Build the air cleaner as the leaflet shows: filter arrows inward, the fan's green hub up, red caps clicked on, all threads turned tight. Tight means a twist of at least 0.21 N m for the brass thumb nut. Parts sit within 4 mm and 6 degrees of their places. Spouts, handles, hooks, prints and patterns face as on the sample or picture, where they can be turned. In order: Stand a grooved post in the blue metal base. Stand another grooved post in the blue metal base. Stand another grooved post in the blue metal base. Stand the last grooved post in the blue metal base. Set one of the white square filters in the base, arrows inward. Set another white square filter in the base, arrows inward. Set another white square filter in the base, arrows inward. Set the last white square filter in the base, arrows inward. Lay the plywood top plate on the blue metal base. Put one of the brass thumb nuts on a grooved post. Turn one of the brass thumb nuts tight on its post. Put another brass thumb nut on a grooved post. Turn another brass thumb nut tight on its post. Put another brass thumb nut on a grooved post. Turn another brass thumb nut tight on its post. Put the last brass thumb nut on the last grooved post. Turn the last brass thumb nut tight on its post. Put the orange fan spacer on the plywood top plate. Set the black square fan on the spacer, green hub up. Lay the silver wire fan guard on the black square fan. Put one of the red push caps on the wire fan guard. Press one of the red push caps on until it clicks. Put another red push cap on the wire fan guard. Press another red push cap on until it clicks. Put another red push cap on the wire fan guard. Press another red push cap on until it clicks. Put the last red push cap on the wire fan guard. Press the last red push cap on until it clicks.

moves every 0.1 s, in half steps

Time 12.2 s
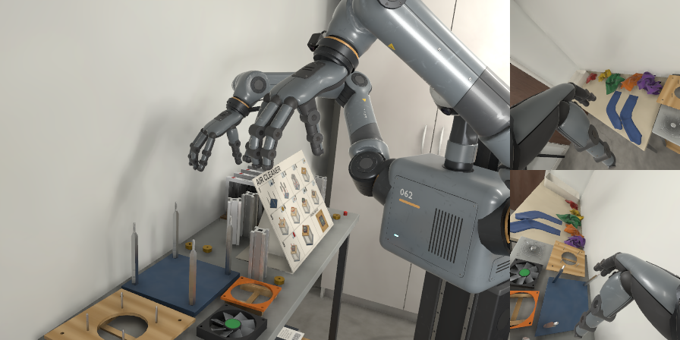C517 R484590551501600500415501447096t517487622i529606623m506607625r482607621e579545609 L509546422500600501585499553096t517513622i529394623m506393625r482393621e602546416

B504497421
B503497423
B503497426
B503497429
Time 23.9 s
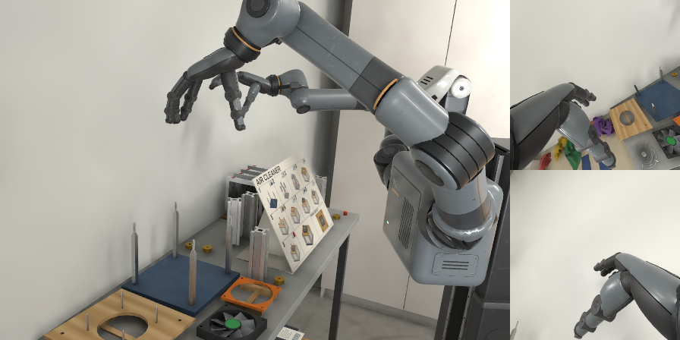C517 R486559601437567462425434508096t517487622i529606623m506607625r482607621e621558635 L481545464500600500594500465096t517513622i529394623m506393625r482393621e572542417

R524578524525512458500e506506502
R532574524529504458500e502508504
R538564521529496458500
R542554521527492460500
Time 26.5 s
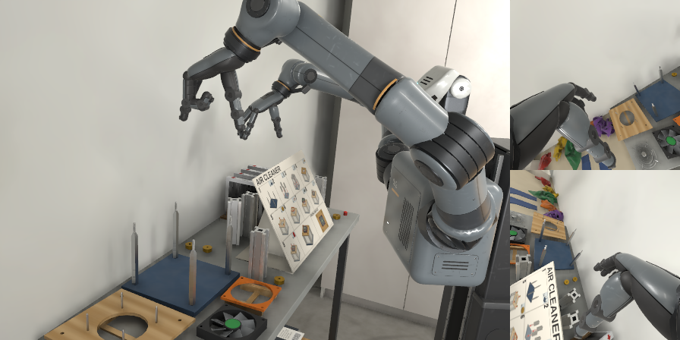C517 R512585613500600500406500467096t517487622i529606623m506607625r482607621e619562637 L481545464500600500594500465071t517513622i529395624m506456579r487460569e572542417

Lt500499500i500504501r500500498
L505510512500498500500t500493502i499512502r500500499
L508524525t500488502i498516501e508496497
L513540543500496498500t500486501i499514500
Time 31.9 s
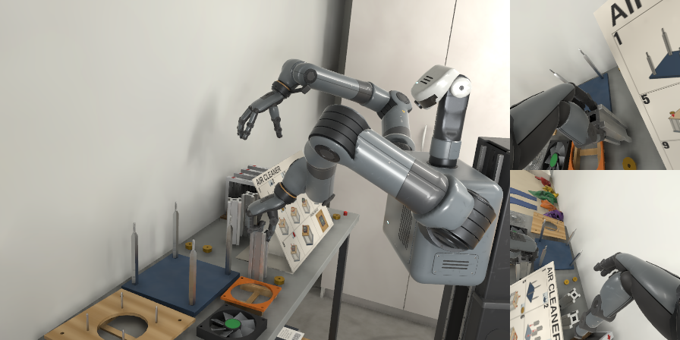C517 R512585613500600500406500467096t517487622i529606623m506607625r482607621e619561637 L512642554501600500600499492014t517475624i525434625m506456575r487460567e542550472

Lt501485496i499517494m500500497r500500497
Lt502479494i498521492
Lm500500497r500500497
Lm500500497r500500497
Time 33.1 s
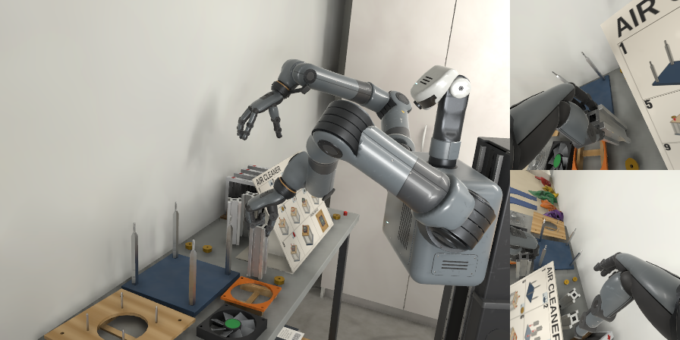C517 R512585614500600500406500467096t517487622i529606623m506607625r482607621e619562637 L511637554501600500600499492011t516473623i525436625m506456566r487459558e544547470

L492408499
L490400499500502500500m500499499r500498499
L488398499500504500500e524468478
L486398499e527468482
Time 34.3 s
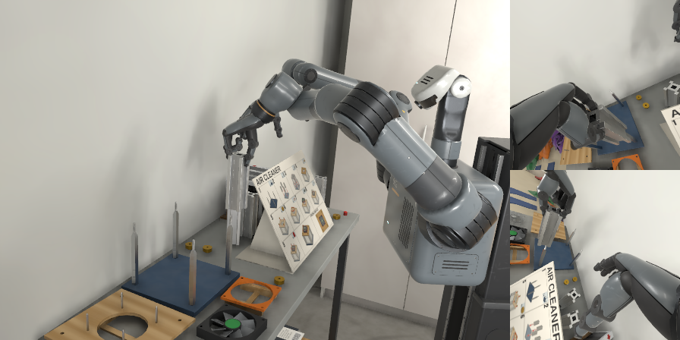C517 R512584614500600500406500467096t517487622i529606623m506607625r482607621e619561637 L495589552501600500598499480011t516473623i525436625m506455564r486457556e550538461

L484518497e492510499
L498506500500502502500e498504498
Le500500498
hold
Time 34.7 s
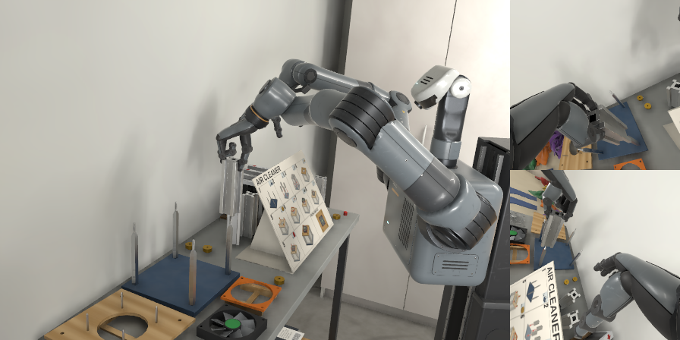C517 R512585614500600500406500467096t517487622i529606623m506607625r482607621e619561637 L491592552500600500597499477011t516473623i525436625m506455564r486457556e549540461

L500498498
hold
hold
hold
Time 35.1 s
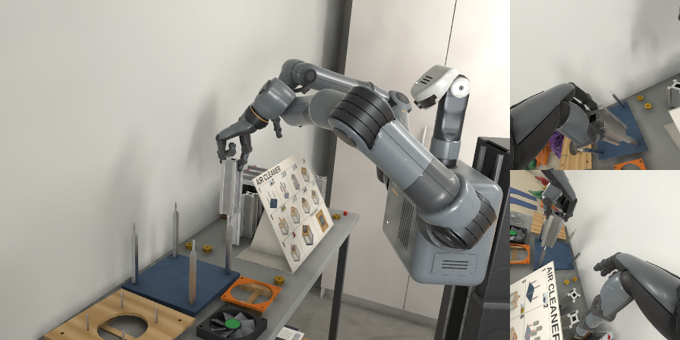C517 R512585614500600500406500467096t517487622i529606623m506607625r482607621e619561637 L491592552500600500597500477011t516473623i525436625m506455564r486457556e549540461

L502496498t506480494
hold
hold
hold
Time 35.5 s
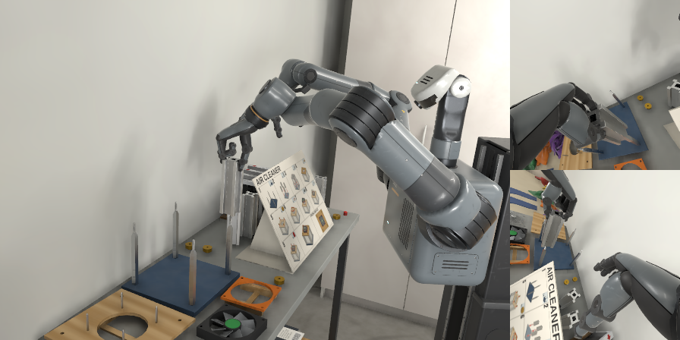C517 R512585614500600500406500467096t517487622i529606623m506607625r482607621e619561637 L491592552500600500597500477012t518474623i525436625m506455564r486457556e549540461

L502508500502496498500
L504520500504494498500
L502532500
L500540500
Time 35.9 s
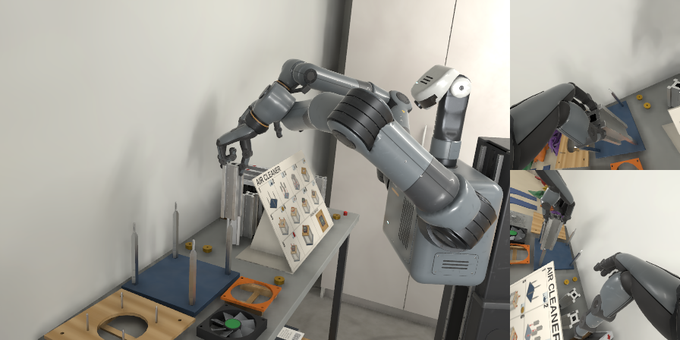C517 R512585614500600500406500467096t517487622i529606623m506607625r482607621e619561637 L491596552501600501598499480012t518474623i525436625m506455564r486457556e548541460

L500550500
L502560498e492512503
L502572498e490516505
L504604496t501480494e481528508
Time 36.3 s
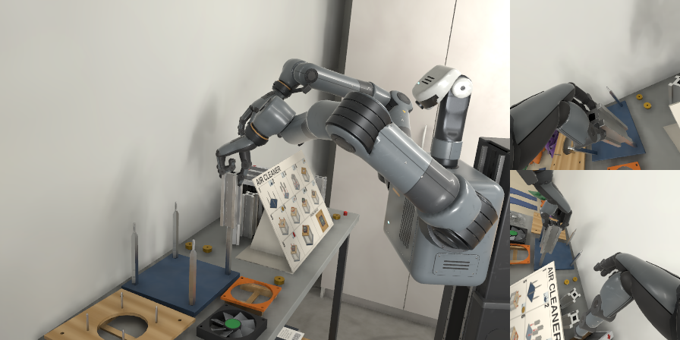C517 R513584613500600500406500467096t517487622i529606623m506607625r482607621e619561637 L490603552497600503598503480012t518474623i525437624m506455564r486457556e547542460

L504640498e471540512
L484506505500500498500
hold
hold
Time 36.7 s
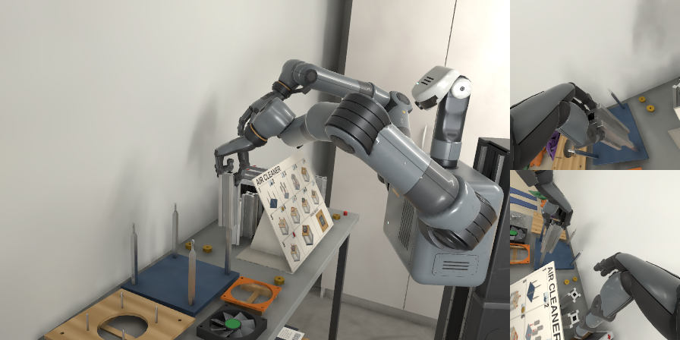C517 R512585614500600500406500467096t517487622i529606623m506607625r482607621e619562637 L488604553496600503598505480012t515474623i525437624m506455564r486457556e547543460

hold
hold
L506486498502500502500
L502484500
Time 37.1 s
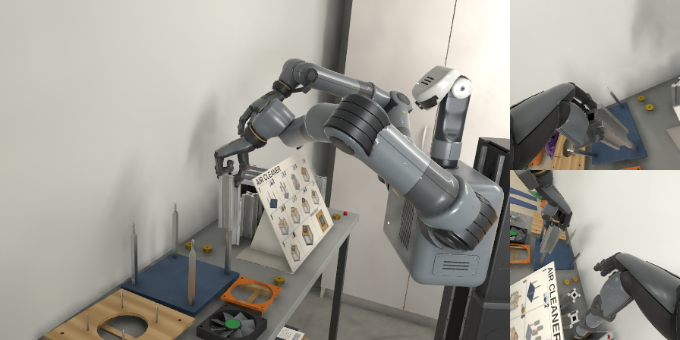C517 R513584613500600500406500467096t517487622i529606623m506607625r482607621e619562637 L489603552496600504598504480012t515474623i525436624m506455564r486457556e547543460

L504486500502498504500
L512490495503498508500
L515490493503498510500
L516492495505498508500
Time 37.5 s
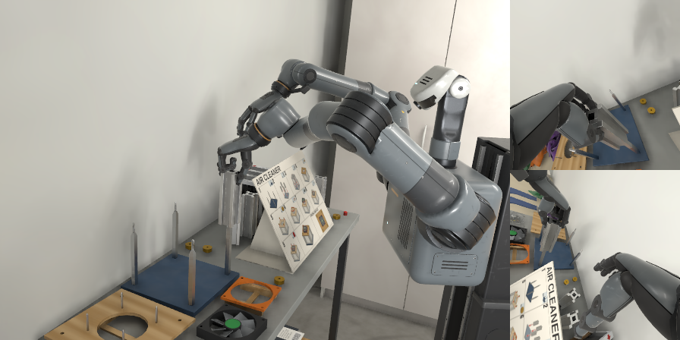C517 R512585614500600500406500467096t517487622i529606623m506607625r482607621e619562637 L491601552491599505598509481012t515474623i525436624m506455564r486457556e548541458

L510494497502498504500
hold
Lt506480495
hold
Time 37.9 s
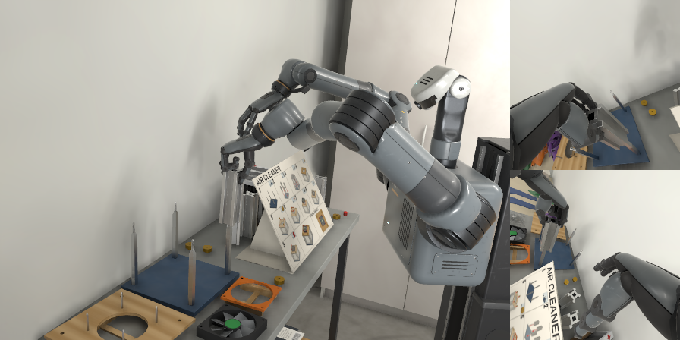C517 R512585614500600500406500467096t517487622i529606623m506607625r482607621e619562637 L492601552490599506598511482012t515474623i525436624m506455564r486457556e549541457

L500498498
L498502498500498498500
L494506500498498494500
L494508502498498494500
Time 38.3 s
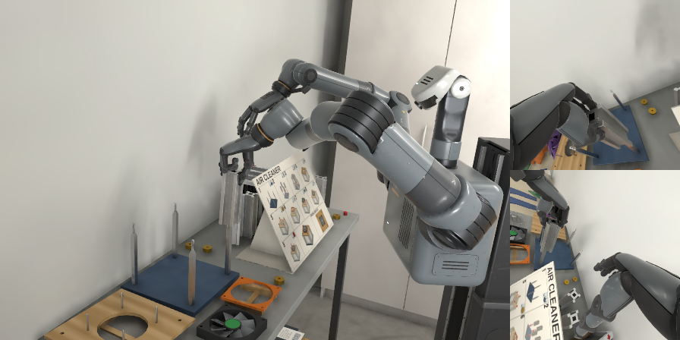C517 R512585613500600500406500467096t517487622i529606623m506607625r482607621e619562637 L491601552492600505598509483012t516474623i525436624m506455564r486457556e548541458

L496508500e498498506
L500510500e500498504
L502510500e498500502
L504512500
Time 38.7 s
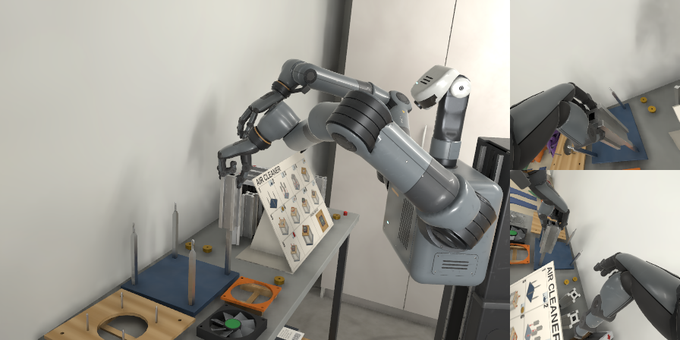C517 R512585614500600500406500467096t517487622i529606623m506607625r482607621e619561637 L491604552493600505598508484012t516474623i525436624m506455564r486457556e548541459

L502512500
L500512500
L500508500
L500504498
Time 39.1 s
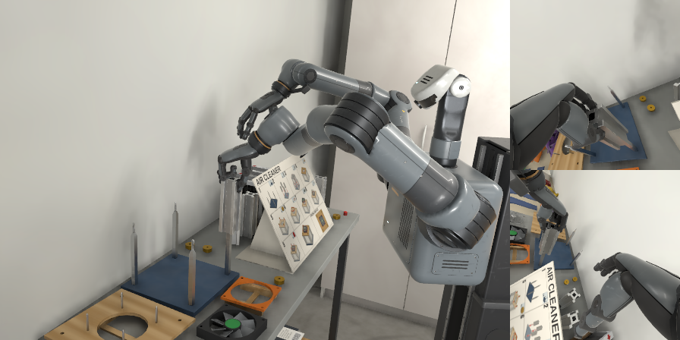C517 R512585614500600500406500467096t517487622i529606623m506607625r482607621e619561637 L491607552493600505598508484012t516474623i525436624m506455564r486457556e547542459

hold
hold
hold
L500512500
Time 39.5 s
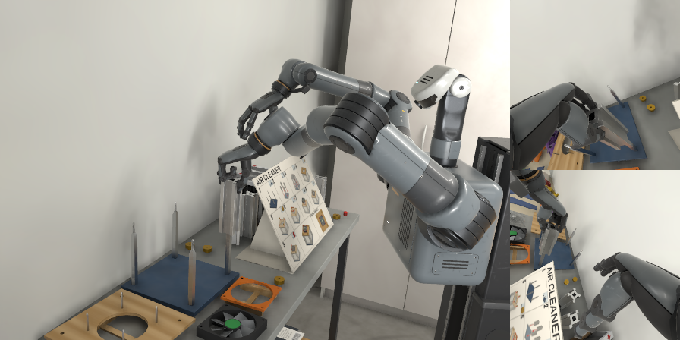C517 R512585614500600500406500467096t517487622i529606623m506607625r482607621e619561637 L491607552493600505598508484012t516474623i525436624m506455564r486457556e547542459

L500528500500502500500
L502538498500504500500
L502542498502504500500
L500548498e490516503
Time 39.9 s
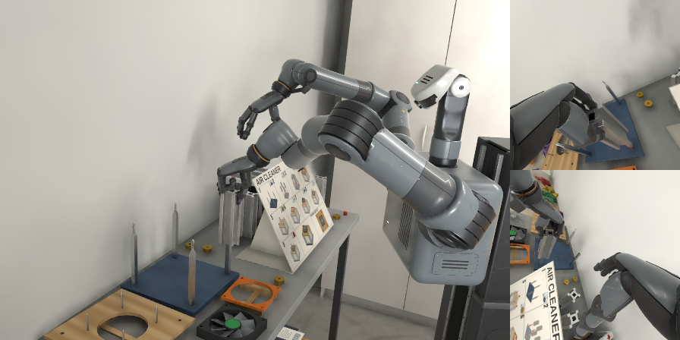C517 R512585614500600500406500467096t517487622i529606623m506607625r482607621e619561637 L491616552493600505598508482012t516474623i525436624m506455564r486457556e544546459

L500554498500502500500e489516509
L502558500e487522509
L502560500e485526509
L500560500e483528509
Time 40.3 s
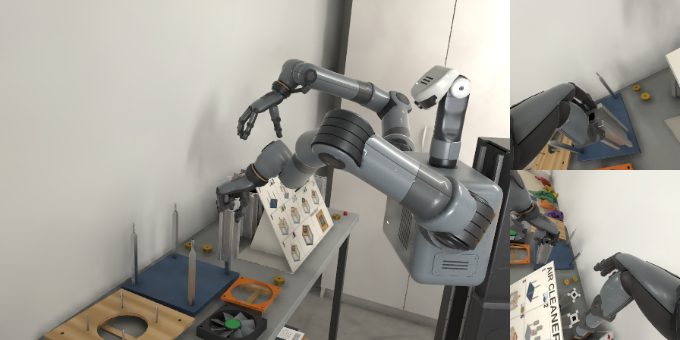C517 R512585614500600500406500467096t517487622i529606623m506607625r482607621e619562637 L491630551493600505598508481012t516474623i525436624m506455564r486457556e542550461

L500558500e483528509
L500548500e487524509
L502534500
L502516500
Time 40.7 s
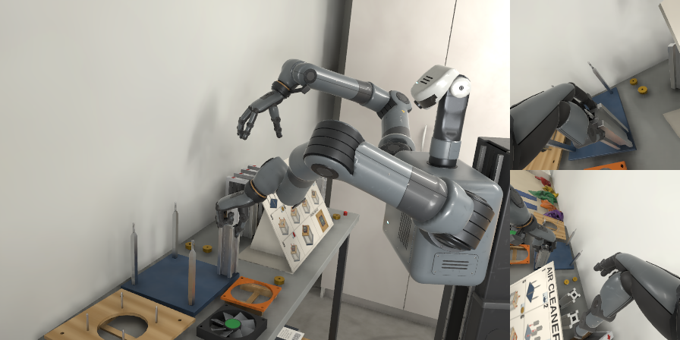C517 R512585614500600500406500467096t517487622i529606623m506607625r482607621e619561637 L491639552493600505598507481012t516474623i525436624m506455564r486457556e539555463

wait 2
L500498498t504485496i499515495
Lt501495499i499505499
Lt500501500i500499500
Lt500501500i500499500
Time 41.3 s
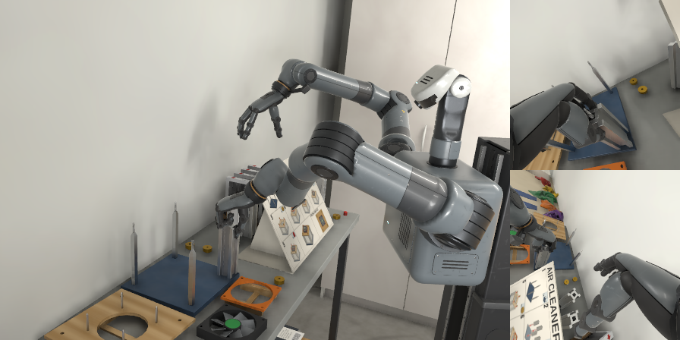C517 R512585614500600500406500467096t517487622i529606623m506607625r482607621e619561637 L491639551493600505598508481013t516474623i525436625m506455564r486457556e538556463

Lt500502500i500499500
Lt500502500i500498500
Lt500506500i500495500m500500502r500501502
Lt500510500i501487500m500501505r500501505
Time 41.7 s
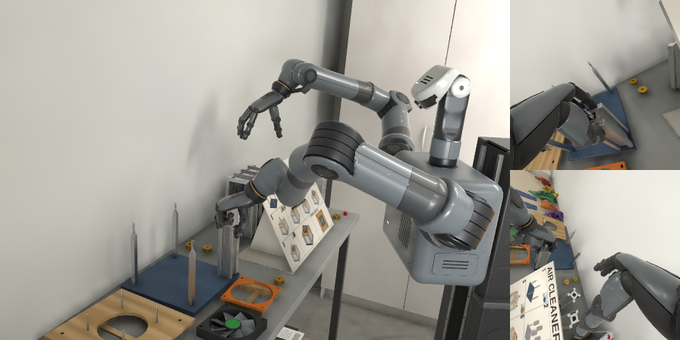C517 R512585614500600500406500467096t517487622i529606623m506607625r482607621e619561637 L491639551493600505598508481018t516478624i525432625m506455564r486457556e538556463

Lt501509500i501489500m500500506r500501505
Lm500500506r500501505
Lm500500506r500501505
Lm500501505r500501505
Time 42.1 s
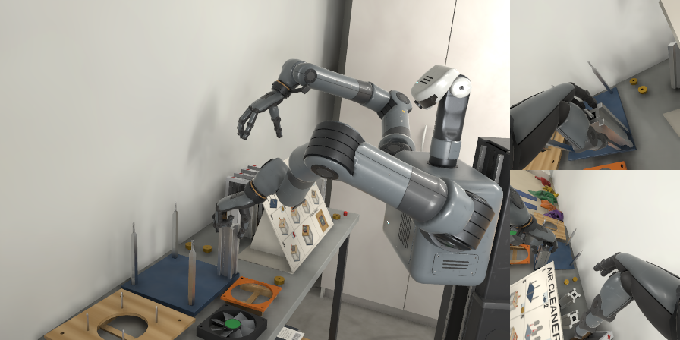C517 R512585614500600500406500467096t517487622i529606623m506607625r482607621e619561637 L491639551493600505598508481031t517486624i526421625m506456571r487459563e538556463

Lr500501504
hold
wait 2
Rm500493500r500499500
Rm500467495r502480501
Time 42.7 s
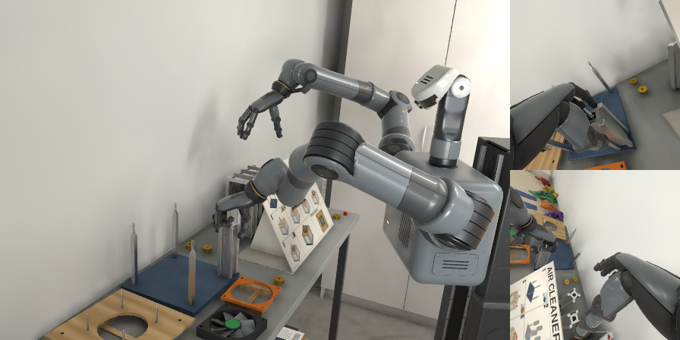C517 R512585614500600500406500467096t517487622i529606623m506606625r482607621e619561637 L491639551493600505598508481031t517487624i526421625m506457574r487460567e538556463

Ri500499500m500444474r504448488
Rm500447458r505437459
Rm500469460r503456448
Rr501483459
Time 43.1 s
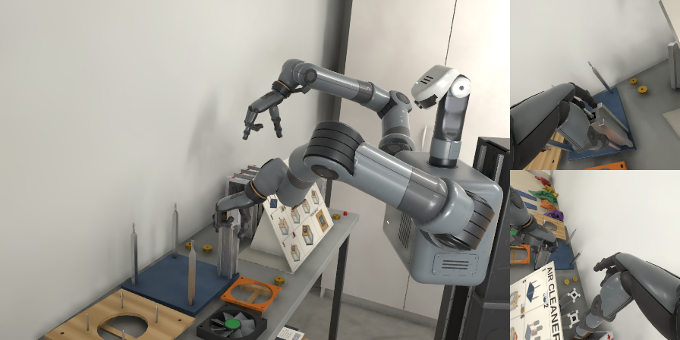C517 R512585614500600500406500467071t517487622i529605624m506546587r487542586e619561637 L491639551493600505598508481031t517487624i526421625m506457574r487460567e538556463

Rm500497491
Rm500499494r500499494
R500502500t500502501i499492502m500500496r500500497 L500496500
R496510498500494500500t500508502i499487502 L500480500
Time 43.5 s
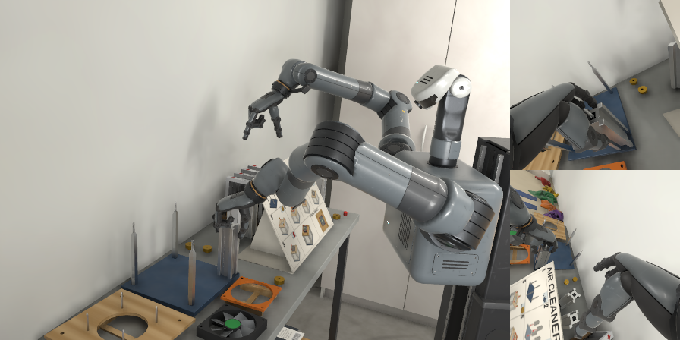C517 R512585614500600500406500467069t517487622i529604624m506543576r487540568e619561637 L491639551493600505598508481031t517487624i526421625m506457574r487460567e538556463

R490522499500484500500t500511502i499484501 L500460500
R484534499500476500500t500511501i499488500 L500442500
R480546500500470500500t500512500i499490500 L502432500e519466492
R476550500500466500500t500510500i500496500 L500424500e523462492
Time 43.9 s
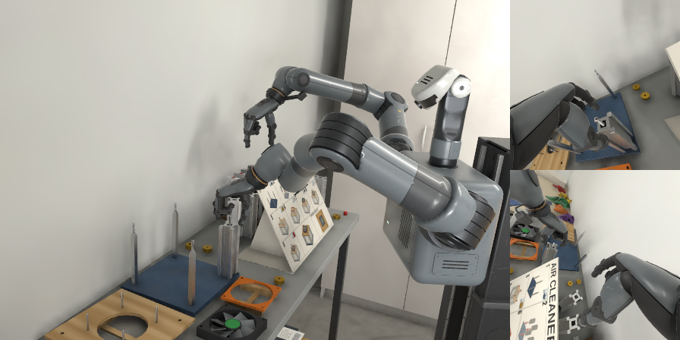C517 R509592613500600500413500451048t517501624i527586625m506544575r487540567e615562639 L491628551493600505598508481031t517487624i526421625m506457574r487460567e541550461

R476552498500464500500t500511500i500496500 L500422502e521466492
R476554498500464500500t500504500i500496500 L500436500e518474495
R476556498500464500500t500503500 L500456500
R476554498502464500500t500502500 L500478498
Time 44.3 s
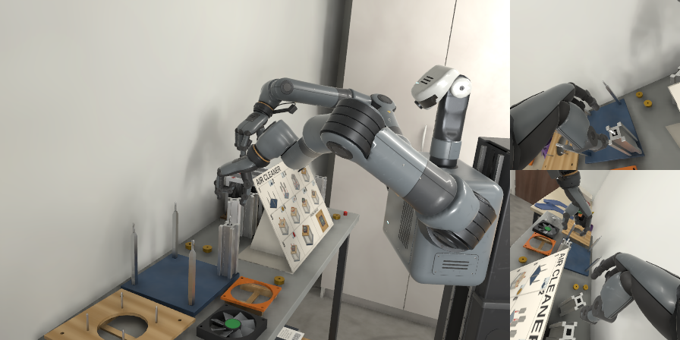C517 R504604613500600500429500429037t517509624i527581625m506544575r487540567e606565640 L491614552493600505598508481031t517487624i526421625m506457574r487460567e545545459

R474554500502464500500 L500492500
R474554500500464500500t500502500 L500500500
R476554498500464500500t500499500i500498500
R476554498500462500500t500505500i499492499m500500498r500500499
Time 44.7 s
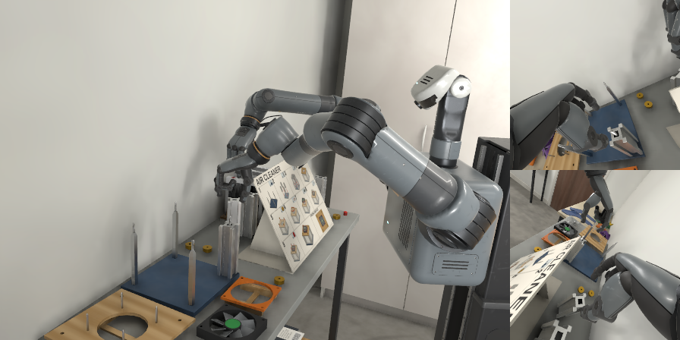C517 R498615613501600500451500413034t517511624i527580625m506544575r487540567e595570641 L491613552493600505598508481031t517487624i526421625m506457574r487460567e545544459

R476554498500464500500t500499500i500499500m500500499r500500501
R476550498502466500500t500506499i500496499m500500499r500500499
R480546500502470500500t499500500i500504500m500500501r500500501
R488542499500482500500
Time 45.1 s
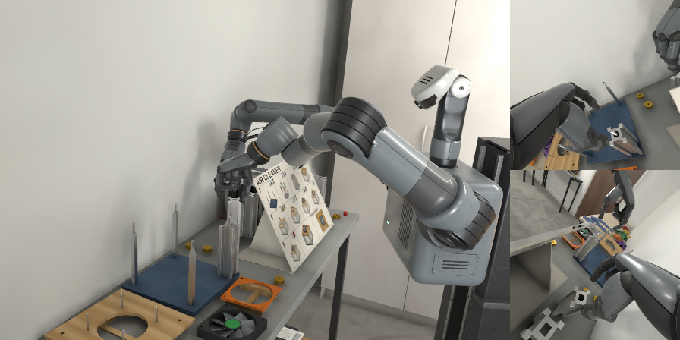C517 R494625613501600500473501404029t517514624i526576625m506544574r487540566e583576640 L491613552493600505598508481031t517487624i526421625m506457574r487460567e545544459

R496536498500492500500t500498500
R500520500i500502500
hold
hold
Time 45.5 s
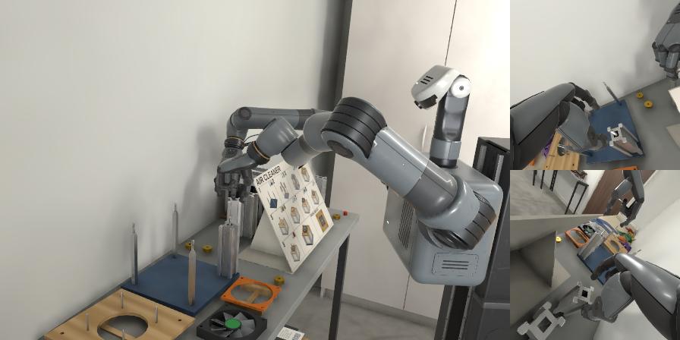C517 R492632613501600500479500402033t517512624i527580625m506544575r487540567e581578640 L491613552493600505598508481031t517487624i526421625m506457574r487460567e545544459

hold
hold
R502516498
R502532498
R502538498
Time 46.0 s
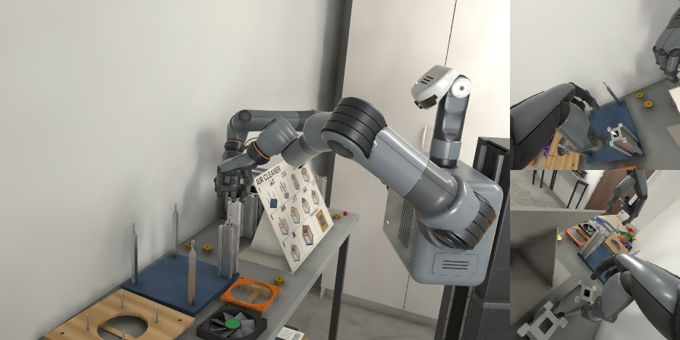C517 R493635612501600500479501402033t517512624i527580625m506544575r487540567e581579640 L491613552493600505598508481031t517487624i526421625m506457574r487460567e545544459

R500536500
R500534500
R500530500
R500516500
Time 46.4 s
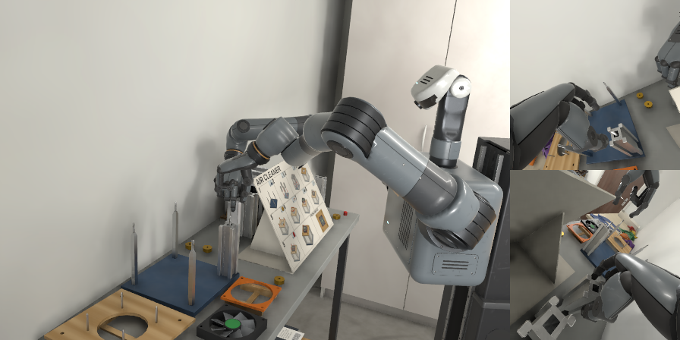C517 R493642612501600500479501402033t517512624i527580625m506544575r487540567e580581640 L491613552493600505598508481031t517487624i526421625m506457574r487460567e545544459

hold
hold
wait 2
Rt500505500i500495500
hold
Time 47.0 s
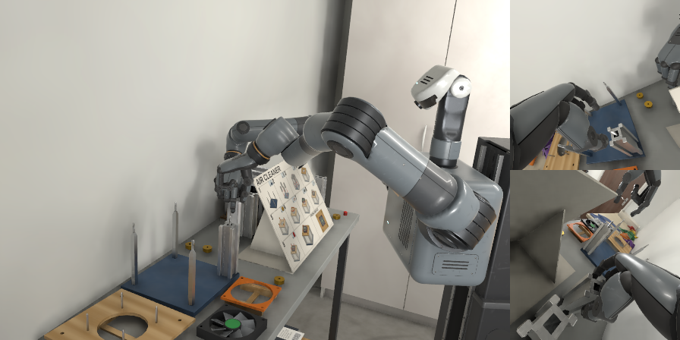C517 R493643612501600500479501402032t517513624i527579625m506544575r487540567e580581640 L491613552493600505598508481031t517487624i526421625m506457574r487460567e545544459

Rt500505500
Rt500504500i500495500
Rt500504500i500495500
hold
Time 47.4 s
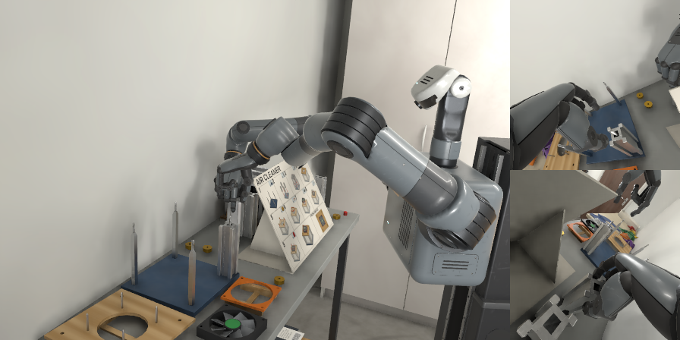C517 R493643612501600500479501402024t517518624i526574625m506544575r487540567e580581640 L491613552493600505598508481031t517487624i526421625m506457574r487460567e545544459

Rt500504500i500496500
Rt500504500i500496500
Rt500504500i500496500
Rt500504500i500496500
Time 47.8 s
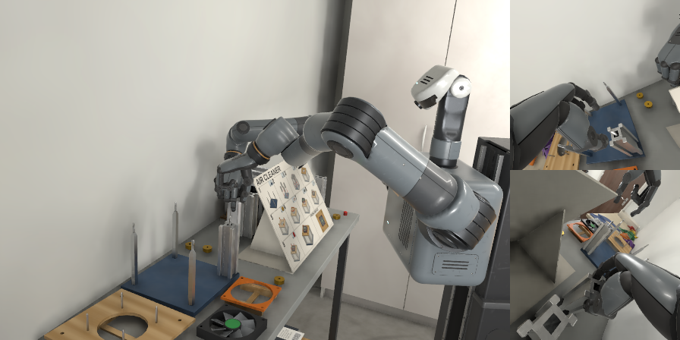C517 R493643612501600500479501402016t517523624i525568625m506544575r487540567e580581640 L491613552493600505598508481031t517487624i526421625m506457574r487460567e545544459

Rt500504500i500496500
Rt500504500i500495500
Rt500503499i500497499
Rt500510498i499490497m500500498r500500498
Rt502518495i499483494m500500497r500500497
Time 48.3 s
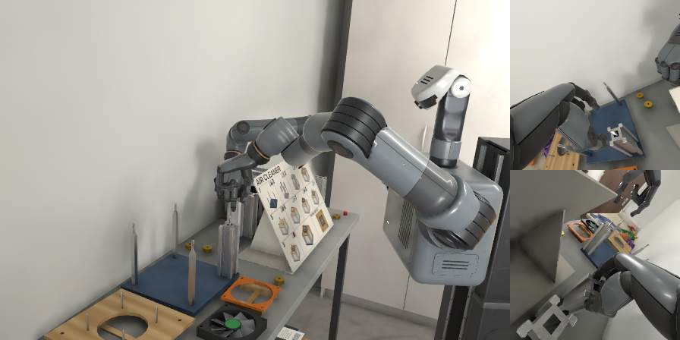C517 R493643612501600500479500402013t517525624i525566625m506544575r487540567e580581640 L491613551493600505598508481031t517487624i526421625m506457574r487460567e545544459

Rt502520494i498481493
Rt503521494i498480493m500500497r500500497
Rm500500497r500500497
Rm500500497r500500497
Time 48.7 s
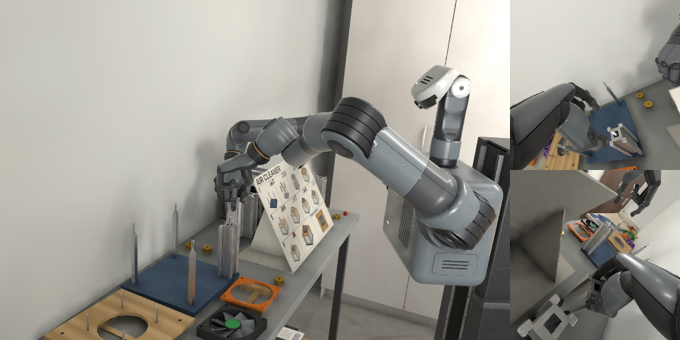C517 R493643612501600500479500402010t515527623i525564625m506544571r487540563e580581640 L491613552493600505598508481031t517487624i526421625m506457574r487460567e545544459

Rm500500497r500500497
hold
Rt505520494m500500497r500500497
hold
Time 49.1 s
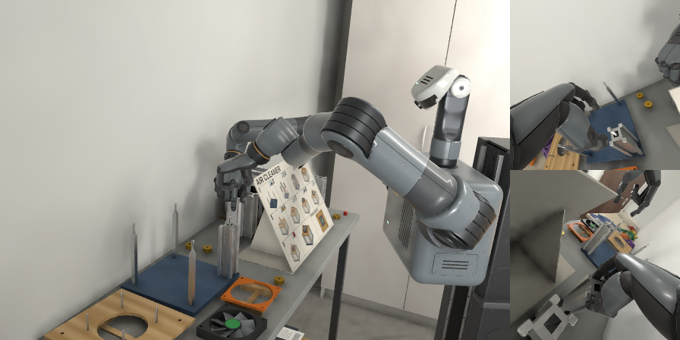C517 R493643612501600500479500402010t515527623i525564625m506544567r487540559e580581640 L491613552493600505598508481031t517487624i526421625m506457574r487460567e545544459

R500500498m500500497r500501498
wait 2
R500500498m500501498r500501499
hold
R500496498e500490498
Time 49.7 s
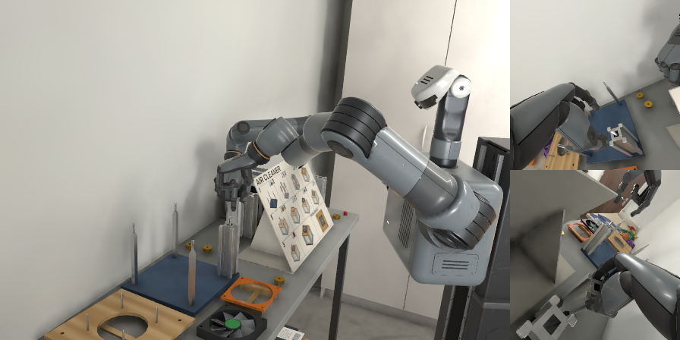C517 R493643612501600500479501402011t515527623i525564625m506544564r487542557e580581640 L491613552493600505598508481031t517487624i526421625m506457574r487460567e545544459

R498480498
R496458494500502500500
R487434487500506500500
R476414478500508502500t506520494i498480492r500501499
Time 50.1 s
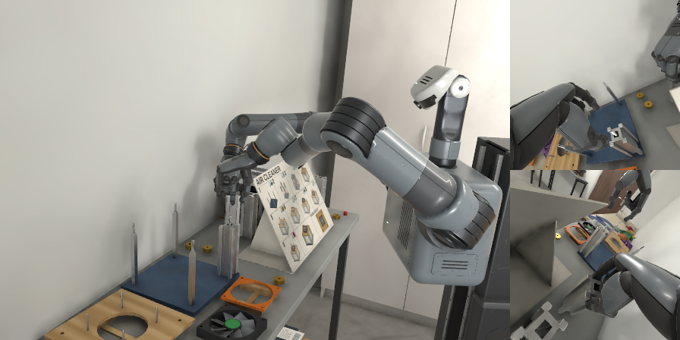C517 R491635611501600500477500403011t515527623i525564625m506545563r487542557e580578640 L491613552493600505598508481031t517487624i526421625m506457574r487460567e545544459

R472404470500510500500
R469402468500512500500
R468402471500512500500
R467404469500512500500
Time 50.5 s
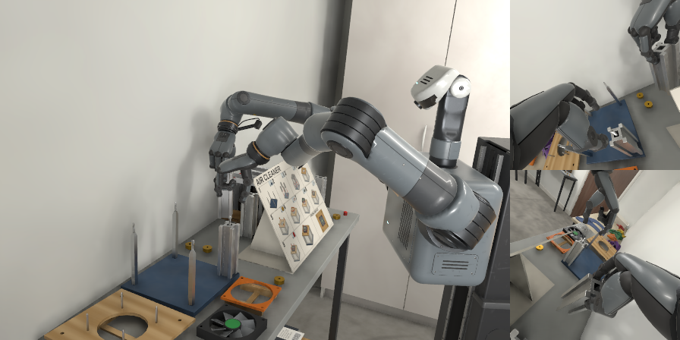C517 R484614605501600500469501405011t517527623i525564625m506545563r486543556e575575637 L491613552493600505598508481031t517487624i526421625m506457574r487460567e545544459

R457420459500516500500e460482475
R446438448500520500500e453482470
R433458439500524502500e447488464
R426470432500526502500
